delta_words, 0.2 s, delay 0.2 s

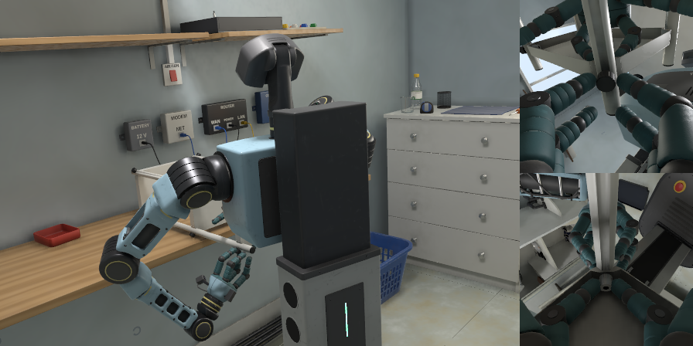R -101 510 1347, -19 68 -71, 54 68 51, 112, tips 19 -92 115, 19 92 115, -19 12 132, -19 -13 132. L -98 547 1296, 57 -69 44, -39 -70 -60, 18, tips 19 17 131, 19 -17 131, -19 -17 131, -19 17 131. Base. Camera 1346, -2 23 97, 100 8 0

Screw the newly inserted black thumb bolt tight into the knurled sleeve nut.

R right 0t500500500i500499501m500488496r500512496 L right 1 down 6 away 7 tipaway 15 ccw 20 tipleft 15 close 18t500491497i500515494m500513495r500486495
